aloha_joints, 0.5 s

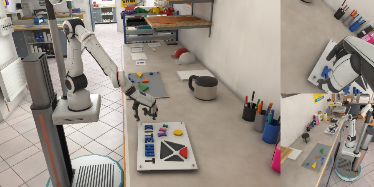R joints 46 6 124 42 38 -95, 484 -285 77, 1 -2 -100, 100 -2 1, 47, tips 21 20 177, 22 113 178, 9 62 106, -14 57 94, -30 56 84. Torso joints 530. Base. Camera 378 -1397 764, 6 90 -43, 100 -9 -4
[0.805, 0.098, 2.164, 0.738, 0.655, -1.665, 0.34, 0.021, 0.020, 0.177, 0.022, 0.113, 0.178, 0.009, 0.062, 0.106, -0.014, 0.057, 0.094, -0.030, 0.056, 0.084, 0.530, 0.000, 0.000, 0.000]

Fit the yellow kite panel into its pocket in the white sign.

[0.499, -0.106, 2.395, 0.780, 0.499, -1.452, 0.34, 0.022, 0.020, 0.177, 0.022, 0.113, 0.178, 0.009, 0.062, 0.106, -0.014, 0.057, 0.094, -0.030, 0.055, 0.084, 0.530, 0.000, 0.000, 0.000]
